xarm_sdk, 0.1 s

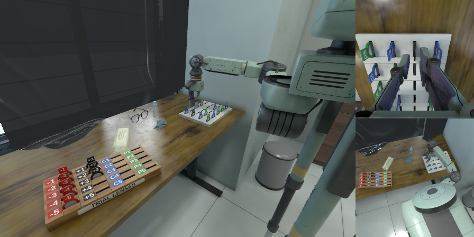R 656 -300 89, 0 0 -100, 99 -11 0, 18. Base. Camera 237 523 451, 49 -75 -44, -83 -55 2
arm.set_servo_cartesian([656.2, -299.6, 89.0, 179.9, 0.0, 83.9])
arm.set_gripper_position(128)
base.move(0.0, 0.0, 0.0)

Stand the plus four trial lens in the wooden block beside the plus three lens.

arm.set_servo_cartesian([656.1, -299.6, 74.2, 179.9, 0.0, 84.3])
